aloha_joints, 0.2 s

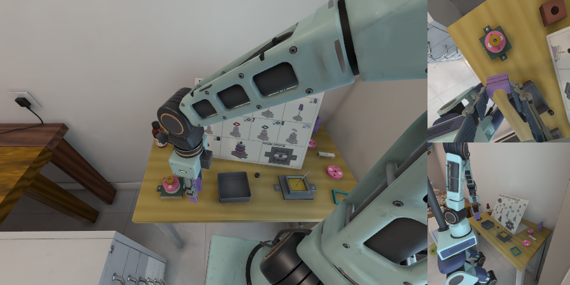R joints -134 -16 -77 134 -20 51 -11, 225 233 139, 1 0 -100, 99 -13 1, 47. Torso joints 337. Base. Camera -5 146 622, 63 8 -77, 13 -99 0
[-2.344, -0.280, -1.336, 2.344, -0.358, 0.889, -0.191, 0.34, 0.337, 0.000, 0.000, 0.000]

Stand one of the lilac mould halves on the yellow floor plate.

[-2.112, -0.397, -1.119, 2.335, -0.420, 1.025, -0.046, 0.31, 0.337, 0.000, 0.000, 0.000]
